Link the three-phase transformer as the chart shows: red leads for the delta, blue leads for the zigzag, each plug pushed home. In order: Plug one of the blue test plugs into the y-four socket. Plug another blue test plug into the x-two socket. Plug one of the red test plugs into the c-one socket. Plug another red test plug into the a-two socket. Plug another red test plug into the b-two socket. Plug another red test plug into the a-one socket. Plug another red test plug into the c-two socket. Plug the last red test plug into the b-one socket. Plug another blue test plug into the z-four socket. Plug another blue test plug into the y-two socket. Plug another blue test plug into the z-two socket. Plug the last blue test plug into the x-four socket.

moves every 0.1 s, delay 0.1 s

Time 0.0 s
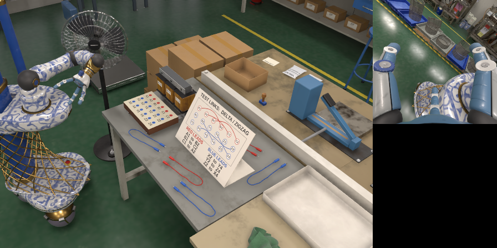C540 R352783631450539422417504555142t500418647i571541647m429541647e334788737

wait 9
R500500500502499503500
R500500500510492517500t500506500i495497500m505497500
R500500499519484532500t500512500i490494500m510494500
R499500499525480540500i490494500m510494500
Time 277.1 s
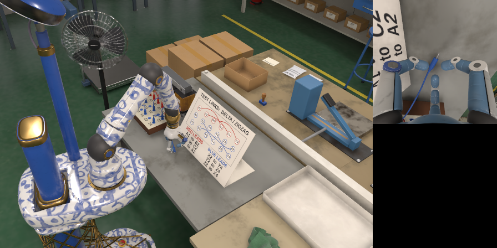C540 R483831591500600499402500481028t500478633i519511633m481511633e466697554

R500502499503500501500
R500504498506499501500
R500506498509499502500
R500507499510499502500
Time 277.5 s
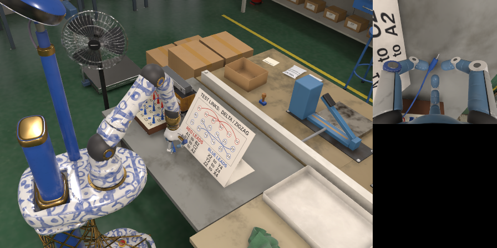C540 R483832591499600505402500480028t500478633i519511633m481511633e468697553

R499509499507499502500
R500510500
R499509501501500500500
R500507501
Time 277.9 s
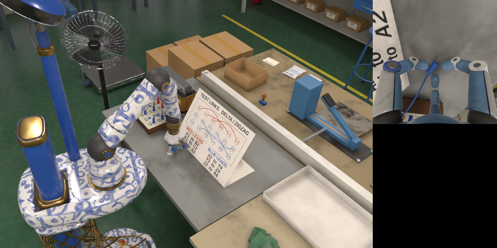C540 R483836592497599513402500479028t500478633i519511633m481511633e473700550

R500503500
hold
hold
Rt500502500i498499500m503498500
Rt500508500i493496500m504497500
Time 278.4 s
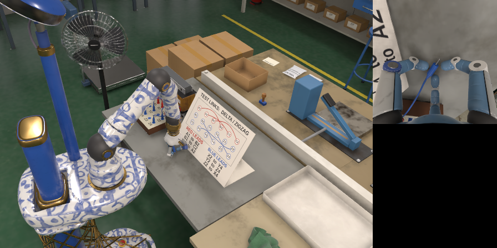C540 R483837592497599513402500480028t500478633i519511633m481511633e473701550

Rt500510500i496498500m504497500
Rt500504500i496498500m505497500
Rt500501500i495498500m505497500
Rt500499499i497498499m502498498
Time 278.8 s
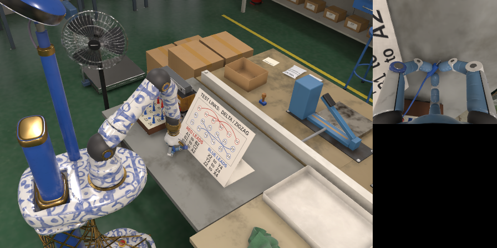C540 R483837592497599513402500480016t500485633i514509633m486509633e473701550

Rt500503497i496497496m503498496
Rt500504497i496496496m504497496
Ri497497497
Rt500505498i496496498
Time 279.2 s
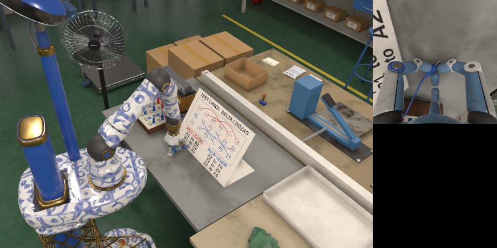C540 R483837592497599513402500480012t500484632i512507631m489507631e473701550

hold
Rt500505497
Rm501496499
hold
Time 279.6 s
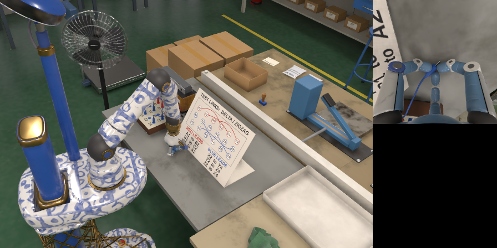C540 R483837592497599513402500480011t500485632i511507632m490507631e473701550

R500499500
R500497500
R500491500
R500484500
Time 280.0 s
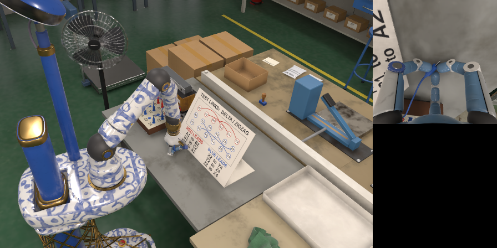C540 R483836592497599513402500480011t500485633i511507632m489507631e473701550

R497476502
R492469505501501499500
R482465512502502498500i498496497
R471466518502503497500
